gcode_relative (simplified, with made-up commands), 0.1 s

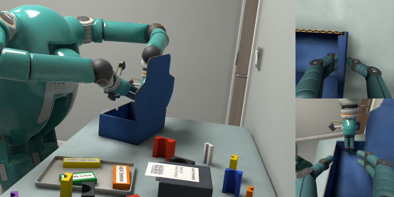R 431 -34 131, -8 88 -46, 100 10 1, 57, tips 0 -37 145, 12 37 146, -12 37 147. L 441 103 36, 1 -7 -100, -4 100 -7, 7, tips 0 11 143, 12 -13 146, -12 -13 145. Base. Camera 1015 -1120 393, -41 89 -21, 89 44 9

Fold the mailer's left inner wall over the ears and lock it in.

T1 G91 G1 X-0.7 Y-13.0 Z0.9 A-3.0 B-0.5 C2.6 S57.0
T1 M100 (thumb) 0.0 -1.7 0.0
T2 G91 G1 X-0.2 Y0.5 Z0.4 A0.0 B0.0 C0.0 S7.7
T2 M100 (thumb) 0.0 1.9 1.2
T2 M100 (index) 0.0 -2.0 1.2
T2 M100 (middle) 0.0 -1.9 1.1
